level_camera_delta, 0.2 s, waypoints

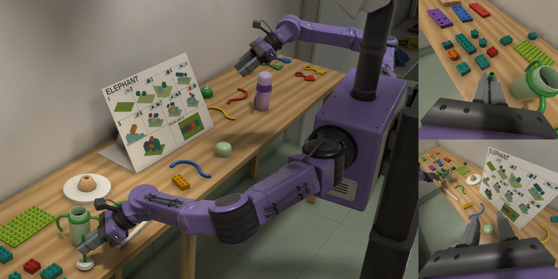R 142 810 1778, -74 63 -25, -33 -2 95, 38. L -283 1049 1147, -77 63 -14, -17 0 98, 8. Base. Camera 1120, 2 52 85, 100 -4 0

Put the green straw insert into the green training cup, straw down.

R485525452503488515500 L512452513510503493499 B500500500
